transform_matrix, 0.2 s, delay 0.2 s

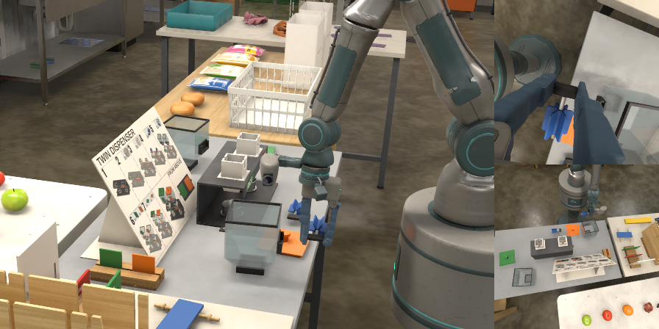R 357 146 121, -1 13 -99, 98 19 1, 35. Base. Camera -29 1536 888, 34 -86 -38, -92 -38 4
matrix: -0.188 0.982 -0.013 0.357 0.973 0.188 0.133 0.146 0.133 0.013 -0.991 0.121; gripper: 0.035
base: 0.000 0.000 0.000

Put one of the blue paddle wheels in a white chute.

matrix: -0.613 0.787 -0.071 0.395 0.781 0.617 0.093 0.036 0.117 0.002 -0.993 0.161; gripper: 0.025
